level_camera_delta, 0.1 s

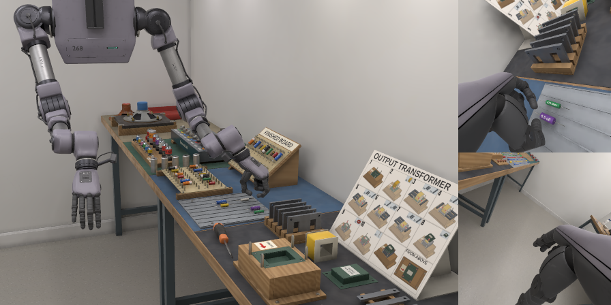R -386 615 1507, -1 100 -1, 24 0 -97, 96, tips 15 -12 123, 26 105 124, 5 106 125, -16 106 122, -40 102 103. L 95 661 1816, -4 100 2, -95 -5 29, 8, tips 16 -30 109, 22 -62 110, 5 -44 74, -11 -40 66, -27 -38 59. Base. Camera 1516, 0 27 96, 100 -1 0

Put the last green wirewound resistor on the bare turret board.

R500500500500500500500 L510506490499497499500t500500500i500499500m500500500r500500499l500500500 B500500500
